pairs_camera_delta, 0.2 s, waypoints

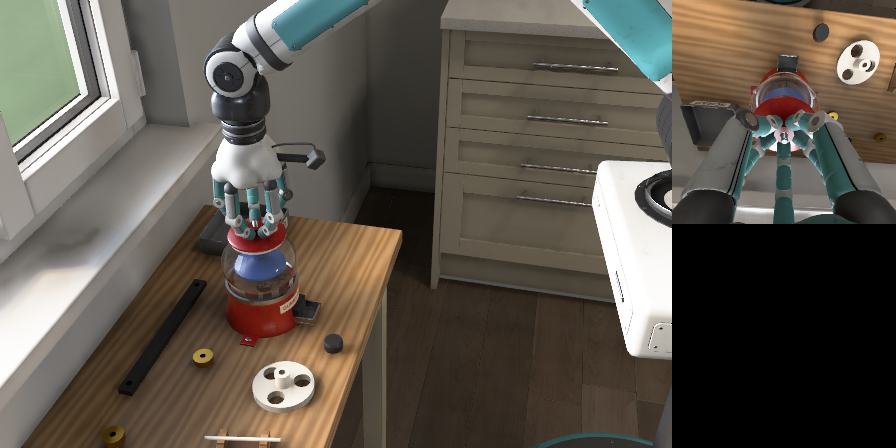R -119 0 1111, 4 82 57, -90 28 -33, 19, tips 0 -17 146, 16 -5 146, 10 14 147, -11 14 147, -16 -5 146. Base. Camera 801, -4 -82 -57

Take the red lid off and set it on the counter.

position x=+0 y=+0 z=+0 rotation rx=+0.0 ry=-0.5 rz=+0.0 grip=-17 thumb thumb_x=+0 thumb_y=+21 thumb_z=-13 index index_x=-26 index_y=+8 index_z=-19 middle middle_x=-17 middle_y=-24 middle_z=-20 ring ring_x=+17 ring_y=-23 ring_z=-19 little little_x=+26 little_y=+8 little_z=-18 | base forward=+0 left=+0 turn_left=+0.0
